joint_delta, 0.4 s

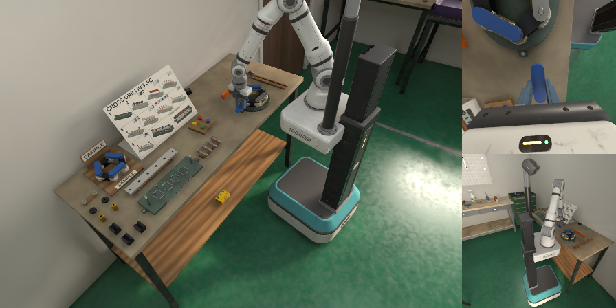R joints -42 22 129 1 29 124, 355 271 99, 0 1 -100, -99 -14 0, 25. Torso joints 540. Base. Camera -546 1135 1136, 51 -43 -75, -71 -70 -8

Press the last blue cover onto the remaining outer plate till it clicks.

R625456595487451392491 B500500500
